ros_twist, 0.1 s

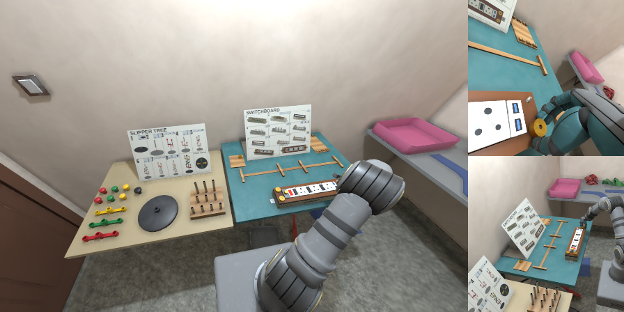R 358 -456 66, 0 0 -100, 60 -80 0, 25, tips 7 21 104, 21 57 106, 6 59 105. Base. Head -10 44. Camera 20 143 695, 71 -12 -69, -17 -98 0

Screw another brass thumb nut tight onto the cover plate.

twist: {linear: {x: 0.000, y: 0.000, z: 0.000}, angular: {x: 0.00, y: 0.00, z: 0.00}}
gripper: {position: 0.028}
thumb: {thumb_x: 0.000, thumb_y: 0.000, thumb_z: 0.000}
index: {index_x: 0.000, index_y: 0.000, index_z: 0.000}
middle: {middle_x: 0.000, middle_y: -0.009, middle_z: 0.000}
cmd_vel: {linear: {x: 0.000, y: 0.000}, angular: {z: 0.00}}
head: {pan: 0.00, tilt: 0.00}
